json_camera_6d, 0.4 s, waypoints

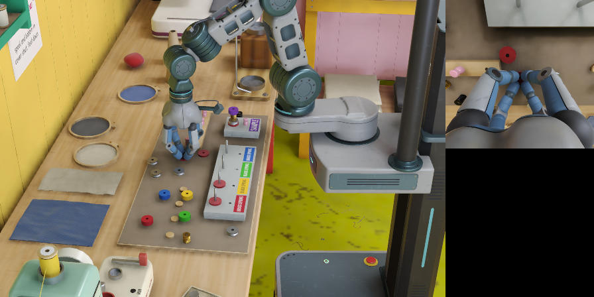R -105 6 1982, 1 84 54, -79 33 -51, 11, tips 0 -15 158, 16 0 158, 0 16 158, -14 0 158. Base. Camera 1096, -1 -84 -54
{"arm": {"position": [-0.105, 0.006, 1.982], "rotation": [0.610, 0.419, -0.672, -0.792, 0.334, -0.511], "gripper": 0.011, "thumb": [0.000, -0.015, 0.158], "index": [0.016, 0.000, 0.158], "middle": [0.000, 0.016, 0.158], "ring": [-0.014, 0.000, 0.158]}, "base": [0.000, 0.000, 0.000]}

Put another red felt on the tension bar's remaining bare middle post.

{"arm": {"position": [-0.105, 0.007, 1.982], "rotation": [0.611, 0.414, -0.675, -0.792, 0.336, -0.510], "gripper": 0.000, "thumb": [0.000, -0.011, 0.156], "index": [0.010, 0.000, 0.155], "middle": [0.000, 0.009, 0.155], "ring": [-0.007, 0.000, 0.155]}, "base": [0.000, 0.000, 0.000]}
